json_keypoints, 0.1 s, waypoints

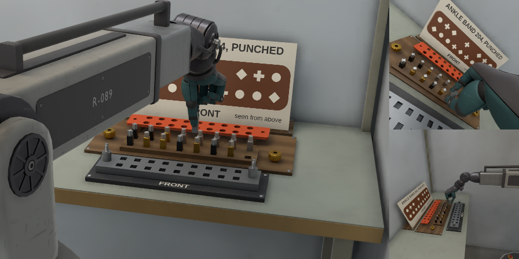R 732 156 103, 1 0 -100, 94 35 1, 0, tips 15 38 121, 16 60 122, 7 31 73, -8 28 66, -17 31 57. Base. Camera -280 -465 604, 78 48 -41, 53 -84 3
{"arm": {"points": [730.6, 156.1, 222.8, 722.9, 152.7, 102.7, 741.6, 159.6, 103.0], "thumb": [15.1, 37.5, 121.5], "index": [16.5, 59.6, 121.8], "middle": [6.6, 31.3, 72.9], "ring": [-8.3, 28.3, 66.3], "little": [-16.7, 30.9, 57.2]}, "base": [0.0, 0.0, 0.000]}

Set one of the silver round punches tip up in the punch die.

{"arm": {"points": [698.8, 195.6, 222.7, 689.7, 191.7, 102.7, 708.6, 199.0, 102.7], "thumb": [17.0, 49.0, 116.9], "index": [17.9, 49.1, 119.0], "middle": [6.6, 31.6, 70.8], "ring": [-8.3, 28.1, 63.9], "little": [-16.7, 30.7, 56.6]}}
